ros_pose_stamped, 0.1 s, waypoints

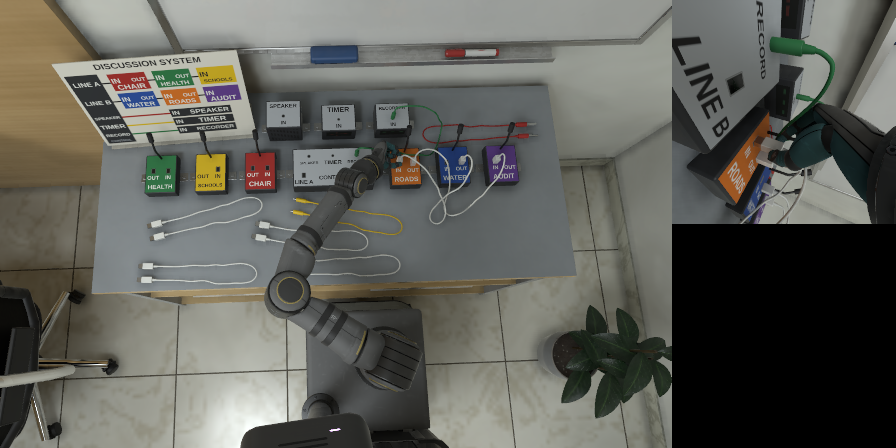R 573 -68 70, -1 -76 -64, 100 -3 2, 5, tips 13 27 104, 13 51 105, 6 37 55. Base. Camera 113 136 1280, 23 -2 -97, -4 -100 2
pose: {position: {x: 0.5734, y: -0.0682, z: 0.0701}, orientation: {x: 0.653, y: 0.630, z: -0.295, w: 0.301}}
gripper: {position: 0.0048}
thumb: {thumb_x: 0.0126, thumb_y: 0.0267, thumb_z: 0.1045}
index: {index_x: 0.0130, index_y: 0.0512, index_z: 0.1052}
middle: {middle_x: 0.0056, middle_y: 0.0370, middle_z: 0.0549}
base: {forward: 0.0000, left: 0.0000, turn_left: 0.000}

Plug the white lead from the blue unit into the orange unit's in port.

pose: {position: {x: 0.5738, y: -0.0682, z: 0.0676}, orientation: {x: 0.653, y: 0.630, z: -0.293, w: 0.302}}
gripper: {position: 0.0000}
thumb: {thumb_x: 0.0130, thumb_y: 0.0325, thumb_z: 0.1031}
index: {index_x: 0.0133, index_y: 0.0460, index_z: 0.1041}
middle: {middle_x: 0.0056, middle_y: 0.0370, middle_z: 0.0551}
base: {forward: 0.0000, left: 0.0002, turn_left: 0.000}
